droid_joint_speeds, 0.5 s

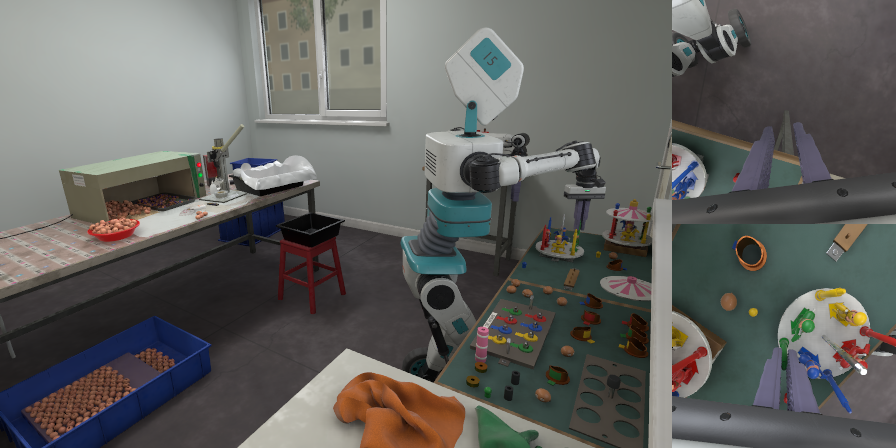R joints 97 -6 -112 53 -71 77 154, 534 42 869, 0 -1 -100, -99 14 0, 8. L joints 92 71 -90 114 -88 91 -147, 400 338 912, -1 0 -100, 17 99 0, 29. Torso joints 335. Base. Camera -402 -1484 1448, -1 95 -33, 100 0 -4

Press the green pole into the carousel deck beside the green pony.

[-0.09, -0.03, -0.04, -0.07, -0.03, -0.06, -0.03, 1.00, 0.00, -0.01, 0.00, -0.02, 0.00, 0.00, -0.01, 0.78, -0.001, 0.000, 0.000, 0.000]
